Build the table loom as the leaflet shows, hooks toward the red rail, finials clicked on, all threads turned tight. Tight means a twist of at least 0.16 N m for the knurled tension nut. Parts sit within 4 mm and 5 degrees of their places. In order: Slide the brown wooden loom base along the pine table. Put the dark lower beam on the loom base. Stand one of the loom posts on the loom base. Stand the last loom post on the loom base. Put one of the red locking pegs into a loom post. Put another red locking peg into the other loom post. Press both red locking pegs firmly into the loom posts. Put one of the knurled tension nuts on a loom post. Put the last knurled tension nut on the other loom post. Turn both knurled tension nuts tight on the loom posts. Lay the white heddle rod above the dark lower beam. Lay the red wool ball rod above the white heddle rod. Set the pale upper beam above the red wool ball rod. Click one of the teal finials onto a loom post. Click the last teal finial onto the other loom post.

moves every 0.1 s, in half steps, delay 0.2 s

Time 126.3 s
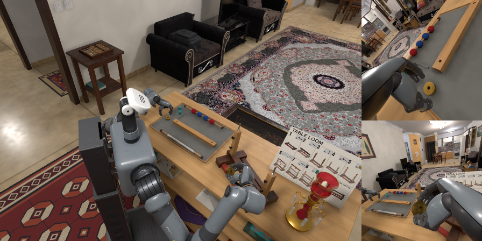C542 R559713402456566560569483570031t516523623i526571624m506570624r486543556e512760340 L480794593500600500406500466053t517488624i527418625m506418624r487460566e396762524

L510536503t500492500i499508500m500508500
L503530501t500488500i499512500m500512500
L500518500t500489500i499512500m500512500
Lt500498500i500502500m500501500
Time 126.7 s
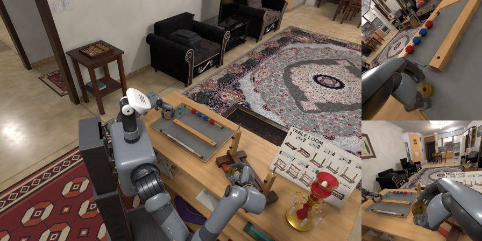C542 R560713402456566560569483570031t516523623i526571624m506570624r486543556e512760340 L482801594500600500406500466040t517481624i526425625m506425625r487460566e398764524

Lt501491498i500503499m500502499r500500498
Rt504527492 Lt502480494i499508497m500506496r500500497
L500504500t502474492i499512497m500511496
Li499512497r500500497
Lt502474492i499516496m500514496r500500497
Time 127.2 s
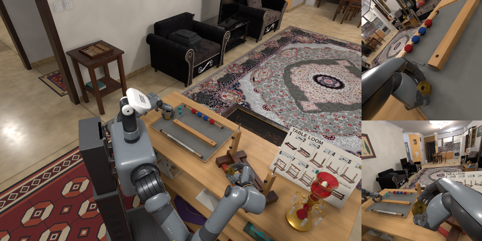C542 R560713402456566560569483570031t517523623i526571624m506570624r486543556e512760340 L482802594500600500406500466032t517477623i526428624m506428624r487460564e398764524

hold
Lr500500497
Lt504474492
hold
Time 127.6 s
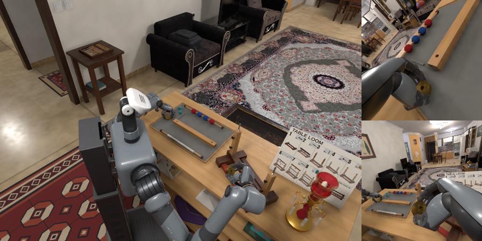C542 R560713402456566560569483570031t517523623i526571624m506570624r486543556e512760340 L482802594500600500406500466031t516476623i526429624m506428624r487460561e398764524

Lr500499498
hold
L498504501
Lr500499499
hold
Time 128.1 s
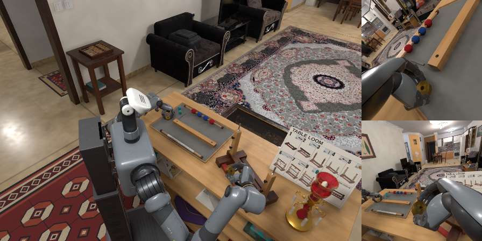C542 R560713402456566560569483570031t517523623i526571624m506570624r486543556e512760340 L482802594500600500406500466031t516477623i526429624m506429624r487458557e398764524

hold
R523498534492492490500 L500478500
R546496568486484480500 L502452499
R556496577483480476500 L516436490
R557498568482482475500 L527430475
R558496553482482475500 L542426459
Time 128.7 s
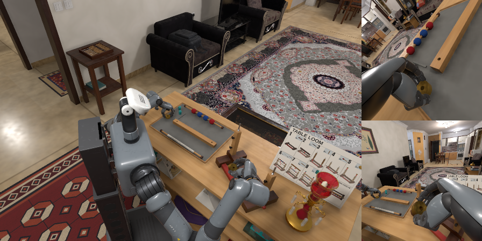C542 R566712411457574552561482577031t517523623i526571624m506570624r486543556e523752344 L483795594500600500406500466031t517477623i526429624m506429624r487458557e398763525

R559496544484482474500 L555428446
R564496536484482474500 L561432441
R568498528481482473500 L563436440
R569498519481480473500 L563436440
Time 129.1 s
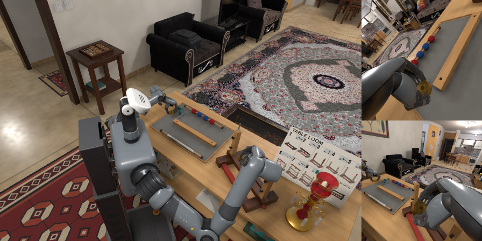C542 R579712422466587535546483587031t517523623i526571624m506570624r486543556e535740352 L493779584500600500406500466031t517477623i526429624m506429624r487458557e401761530

R568496511482480475500e533432533 L563438440500498500500
R570496500482482475500e529426526 L565440438
R577498489483482472500e522430526 L566442435
R580500479483482472500 L566442437
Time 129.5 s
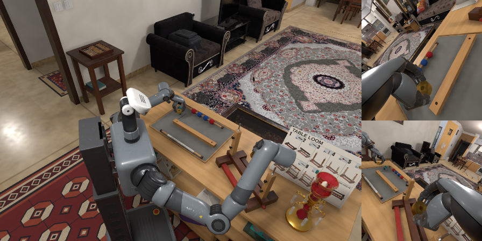C542 R595711425479596517529489595031t517523623i526571624m506570624r486543556e543726359 L507765571500600501406500465031t517477623i526429624m506429624r487458557e410757539

R579504471484482474500 L566442437
R561524473487486481500 L566444435
R540540481491490486500 L568444435
R519530489 L568444435
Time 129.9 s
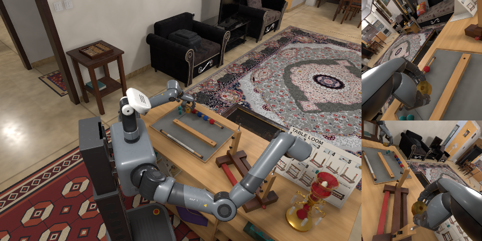C542 R612712420496600503515497599031t517523623i526571624m506570624r486543556e546715366 L522752556500600501406500465031t517477623i526429624m506429624r487458557e424751549

L568448435
R499502498499500498500 L567450433497498499500
L569448432
L569450434
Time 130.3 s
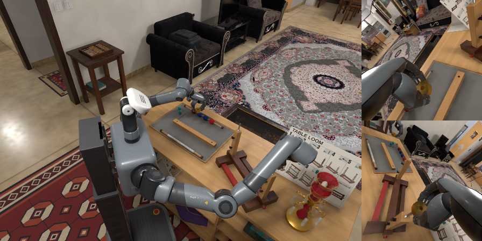C542 R616717418500600500511500599031t517523623i526571624m506570624r486543556e546716366 L537740542499600501406499465031t517477623i526429624m506429624r487458557e444740555

L571452431
L572454429e601448484
L572454429e593438481
L569456432e590444471
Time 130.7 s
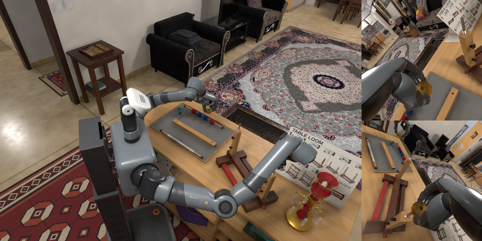C542 R617717418500600500511500599031t517523623i526571624m506570624r486543556e546716366 L553729527499600500407499464031t517477623i526429624m506429624r487458557e466731553

L571458431499500498500e591458458
L572460429
L574464428
L574468428
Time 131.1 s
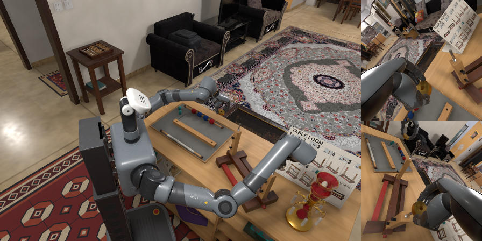C542 R616717418500600500511500599031t517523623i526571624m506570624r486543556e546716366 L569719512499600500407499464031t517477623i526429624m506429624r487458557e486721544

L570476430501498497500
L556502443
L539526462
L520524484
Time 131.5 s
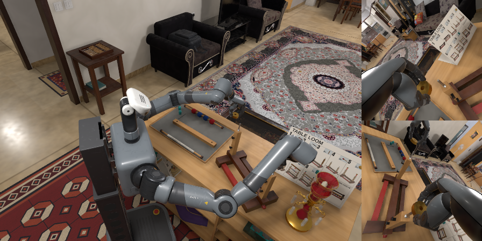C542 R617717418500600500511500599031t517523623i526571624m506570624r486543556e546716366 L584713496499600501407499463031t517477623i526429624m506429624r487458557e500714531

L505510496
R496498501
hold
hold
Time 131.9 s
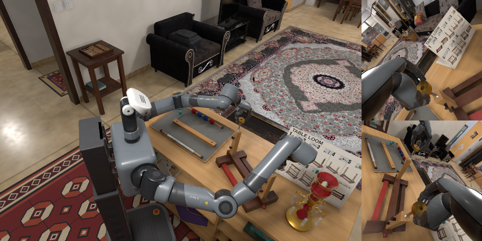C542 R617717418500600500511500599031t517523623i526571624m506570624r486543556e546716366 L588717493500600501407500462031t517477623i526429624m506429624r487458557e501715529

hold
R497504499 L499504503
R497506497 L499508503
R497510497 L498510501
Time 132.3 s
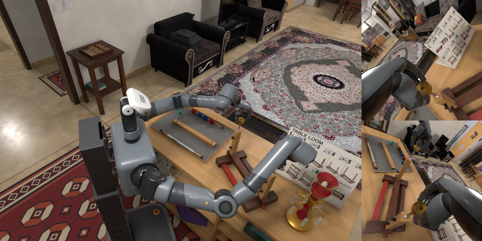C542 R616717418500600500511500599031t517523623i526571624m506570624r486543556e546716366 L588717493500600500407500463031t517477623i526429624m506429624r487458557e501716529

R496510495 L497512499
R497510497 L498512501
R497510499 L498512501
R498512501 L498512501
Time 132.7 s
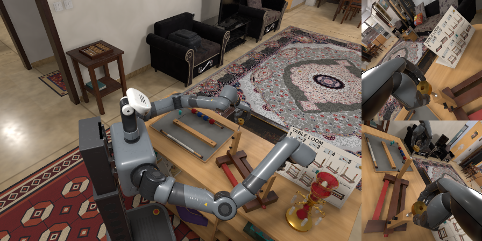C542 R616719417500600500511500599031t517523623i526571624m506570624r486543556e546718364 L588719493500600500407500463031t517477623i526429624m506429624r487458557e500717530

R500512500 L500512500
R500512500 L500512500
R498512501 L498512501
R497510499 L498512501
